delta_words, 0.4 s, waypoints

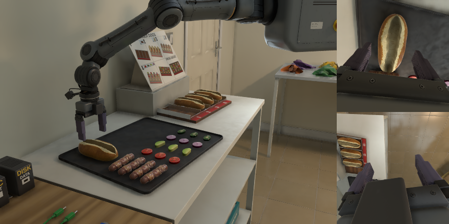R 588 6 1695, 0 100 0, 97 0 -24, 94. L -277 437 1070, 0 100 0, 56 0 83, 89. Base. Camera 529, 0 32 95, 100 0 0

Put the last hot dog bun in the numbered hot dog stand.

R right 0 L right 15 down 49 near 13 ccw 2 tipleft 1 close 4 B500500500
